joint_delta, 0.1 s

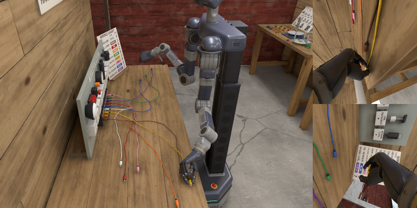R joints 0 7 51 114 25 -67 -96, 422 -488 971, 33 -69 -64, 90 43 0, 13, tips 15 27 124, 15 67 125, 6 43 74, -10 40 66, -21 40 59. L joints 78 -2 4 92 44 -45 -116, 224 630 832, -3 77 -64, -100 -4 0, 2, tips 15 -34 124, 16 -58 126, 7 -44 71, -10 -40 63, -21 -39 57. Torso joints 635. Base. Camera 424 1415 1733, -5 -85 -52, -100 6 0

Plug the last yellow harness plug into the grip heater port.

R500500500500500500500501t500500500i500499500m500500500r500500500l500500500 L500500500500500500500498t501494498i501506498m500500496r500500497l500500498 B500500500
